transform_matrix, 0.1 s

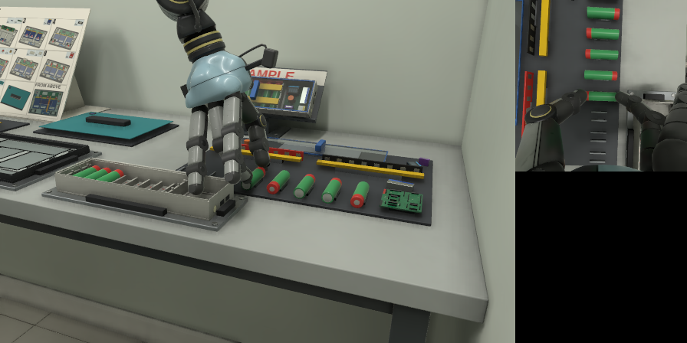R 720 95 42, 30 -29 -91, -69 -72 0, 49, tips 0 -37 176, 30 125 157, 0 36 178, -30 125 157. Base. Camera 467 -522 269, 37 86 -34, 92 -39 2
matrix: 0.654 -0.694 0.302 0.720 -0.631 -0.720 -0.288 0.095 0.417 -0.002 -0.909 0.042; gripper: 0.049; thumb: 0.000 -0.037 0.176; index: 0.030 0.125 0.157; middle: 0.000 0.036 0.178; ring: -0.030 0.125 0.157
base: 0.000 0.000 0.000

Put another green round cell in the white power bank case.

matrix: 0.655 -0.693 0.301 0.719 -0.631 -0.721 -0.288 0.095 0.417 -0.001 -0.909 0.042; gripper: 0.050; index: 0.030 0.124 0.157; ring: -0.030 0.124 0.157
